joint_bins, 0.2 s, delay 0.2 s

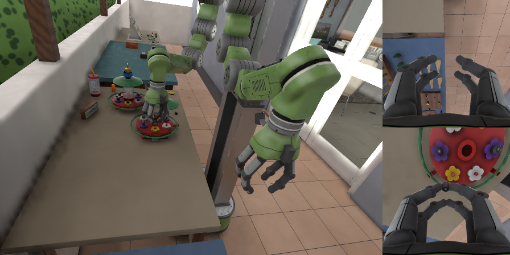R joints -54 6 26 74 132 132 -23, 340 166 128, 1 1 -100, -88 -48 -1, 11, tips 19 -14 146, 18 13 145, -18 6 143, -18 -6 143. L joints 83 1 63 53 71 -160 -15, 133 654 269, 0 0 -100, -100 3 0, 36, tips 18 26 146, 18 -26 146, -18 -26 146, -18 26 146. Torso joints 839. Base. Camera 390 944 611, -22 -81 -54, -97 18 13

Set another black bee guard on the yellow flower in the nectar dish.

128 125 129 130 127 129 127 0 128 128 128 128 128 128 128 128 128 128 128 128 128 128 129 128 128 128 128 73 128 128 128 128 128 128 128 128 128 128 128 128 128 128 128 128
